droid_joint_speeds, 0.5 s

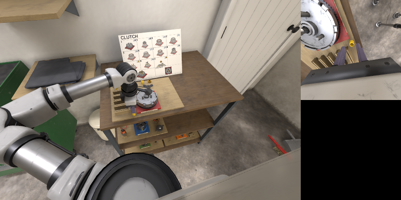R joints -58 98 90 128 83 85 31, 616 -42 76, -1 0 -100, -98 19 1, 32. Torso joints 655. Camera 243 -22 582, 61 -18 -77, -29 -96 0

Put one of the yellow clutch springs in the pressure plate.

[-0.02, -0.01, 0.03, 0.02, 0.04, -0.02, 0.04, 0.71, 0.000]
